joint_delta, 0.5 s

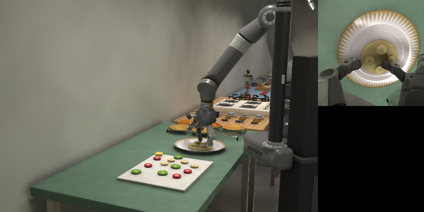R joints -29 10 17 134 -24 37 45, 356 260 38, 12 0 -99, 99 3 12, 50, tips 0 -37 161, 30 125 157, 0 37 166, -30 122 160. Torso joints 666. Base. Camera -1220 970 510, 94 -29 -17, -29 -96 1

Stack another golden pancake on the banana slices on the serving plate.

R517509434424436556602508t500495504i500500500m500503503r500502498 B500500500
